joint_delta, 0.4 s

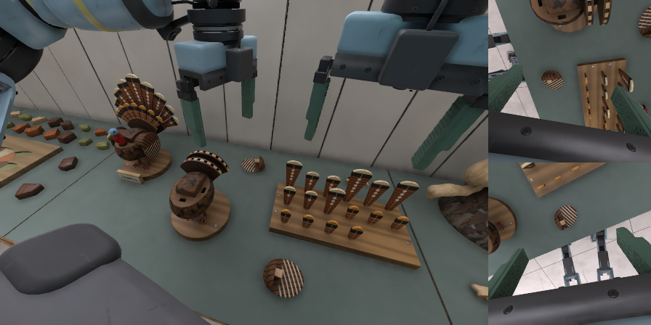R joints 154 11 -89 86 124 -100 78, 433 2 350, 0 0 -100, 0 -100 0, 110. L joints 155 44 -95 105 -58 101 144, 440 201 320, -2 -3 -100, 98 -18 -2, 110. Torso joints 371. Base. Head 28 41. Camera 203 40 480, 66 35 -66, 47 -88 0

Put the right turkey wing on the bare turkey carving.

B518510505
